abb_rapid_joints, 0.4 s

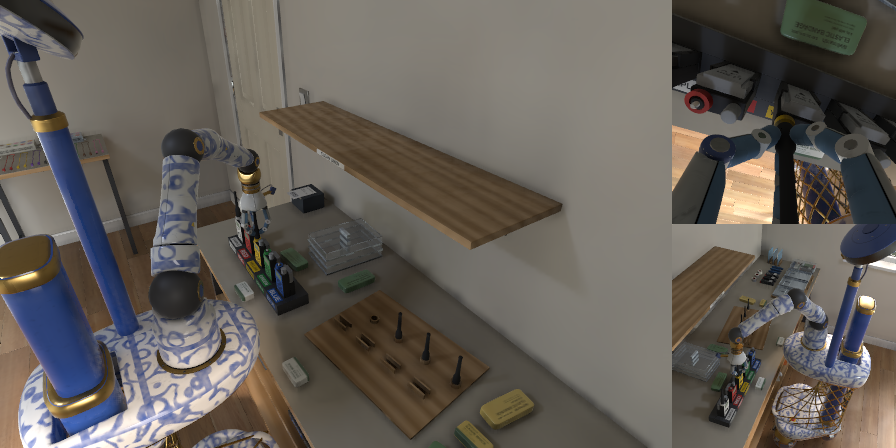R joints -64 39 -20 87 15 58 141, 391 395 171, -1 -2 -100, -19 -98 2, 13, tips 0 -12 147, 13 8 146, -14 8 146. Torso joints 526. Base. Camera -4 -787 915, 44 73 -51, 85 -53 -2
MoveAbsJ [-63.6,38.7,-20.1,86.8,14.6,58.4,140.6], vmax, fine, tool0;
g_MoveTo 12.7;
Set_thumb [0.0,-12.0,146.7];
Set_index [12.7,7.6,145.9];
Set_middle [-14.1,8.2,146.2];
Set_torso [526.4];
Set_base [0.0,0.0,0.0];

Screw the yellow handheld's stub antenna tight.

MoveAbsJ [-76.9,44.0,-42.1,87.3,32.3,62.5,173.7], vmax, fine, tool0;
g_MoveTo 0.0;
Set_thumb [0.0,1.0,140.3];
Set_index [-3.1,-1.4,136.0];
Set_middle [2.1,-3.0,136.3];
Set_torso [525.6];
Set_base [-0.1,-0.1,0.0];
